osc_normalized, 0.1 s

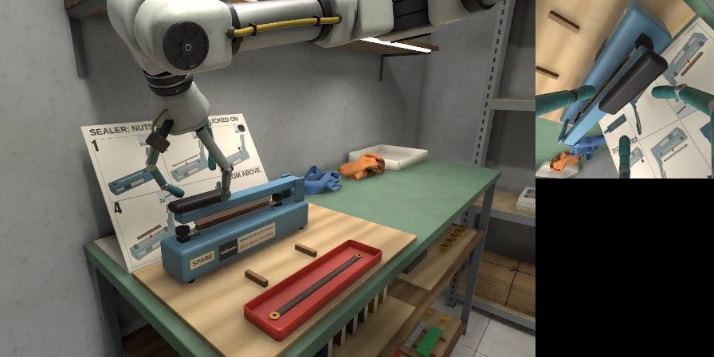R 653 -147 171, 28 -44 -85, 96 8 27, 80, tips 0 -49 199, 40 23 199, -40 23 199. Camera 198 204 342, 63 -73 -28, -76 -65 0

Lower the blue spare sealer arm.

[-0.095, 0.026, 0.068, 0.000, 0.000, 0.000, 0.12, 0.000, 0.000, 0.000, 0.000, 0.000, 0.000, 0.000, 0.000, 0.000]
